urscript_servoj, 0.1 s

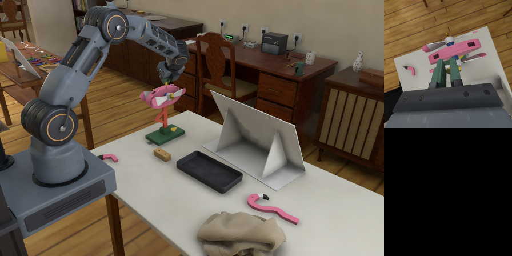R joints -5 38 83 -129 -55 -105, 619 165 1096, 17 66 -74, 98 -19 6, 12. Torso joints 585. Base. Camera -228 -827 1556, 63 62 -47, 70 -71 1
servoj([-0.0801, 0.6595, 1.4479, -2.2504, -0.9645, -1.8330])
rq_move(223)
set_torso([0.585])
set_base([0.000, 0.000, 0.0000])

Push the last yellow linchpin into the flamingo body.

servoj([-0.1576, 0.7523, 1.2337, -2.3439, -1.0502, -1.7004])
rq_move(255)
set_base([0.000, 0.000, -0.0002])
